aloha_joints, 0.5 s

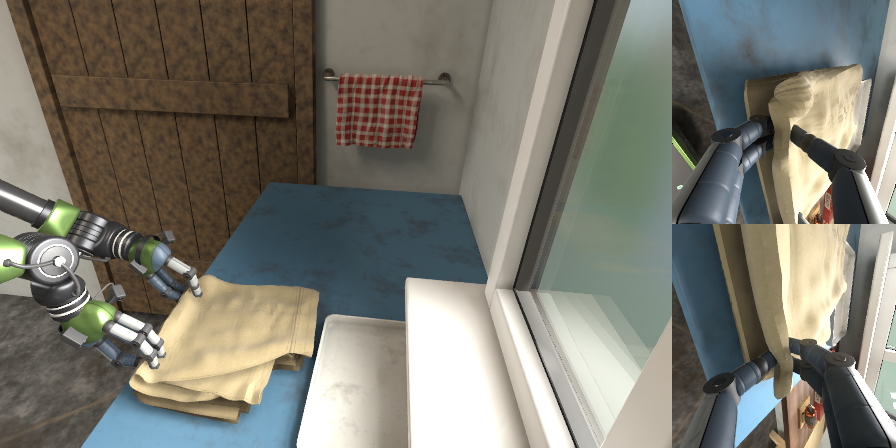R joints -58 5 59 -11 -59 69, 400 70 57, 77 -8 -64, 63 -7 77, 2, tips 0 -12 145, 12 7 147, -12 6 147. L joints 23 -17 64 126 -46 29, 420 246 58, 66 -7 -75, 71 -27 65, 2, tips 0 11 143, 12 -8 146, -12 -8 146. Torso joints 828. Base. Camera 698 -430 597, 2 88 -48, 100 -2 2
[0.396, -0.292, 1.115, 2.204, -0.808, 0.507, 0.02, 0.000, 0.011, 0.143, 0.012, -0.008, 0.146, -0.012, -0.008, 0.146, -1.005, 0.083, 1.032, -0.186, -1.038, 1.201, 0.01, 0.000, -0.012, 0.145, 0.012, 0.007, 0.147, -0.012, 0.006, 0.147, 0.828, 0.000, 0.000, 0.000]

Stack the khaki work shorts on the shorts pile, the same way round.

[0.422, -0.298, 1.109, 2.186, -0.831, 0.509, 0.00, 0.000, -0.014, 0.128, 0.012, 0.015, 0.133, -0.012, 0.014, 0.134, -1.023, 0.079, 1.028, -0.188, -1.034, 1.219, 0.00, 0.000, 0.017, 0.127, 0.012, -0.016, 0.134, -0.012, -0.018, 0.133, 0.828, 0.000, 0.000, 0.000]
